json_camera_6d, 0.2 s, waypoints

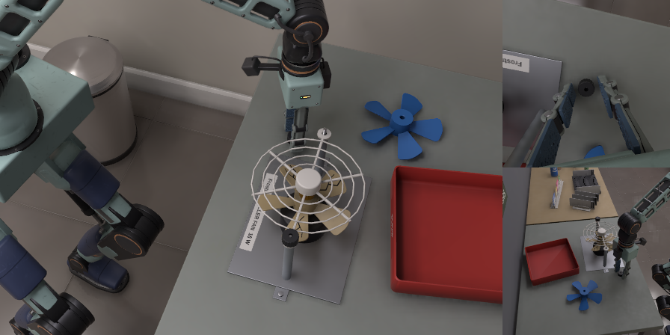R 80 -65 1264, 0 58 81, -16 -80 57, 40. Base. Camera 1018, 0 -58 -82
{"arm": {"position": [0.080, -0.065, 1.264], "rotation": [-0.987, 0.130, -0.097, -0.162, -0.803, 0.573], "gripper": 0.040}, "base": [0.000, 0.000, 0.000]}

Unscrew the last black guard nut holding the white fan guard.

{"arm": {"position": [0.081, -0.072, 1.254], "rotation": [-0.989, 0.120, -0.090, -0.150, -0.805, 0.574], "gripper": 0.040}, "base": [0.000, 0.000, 0.000]}
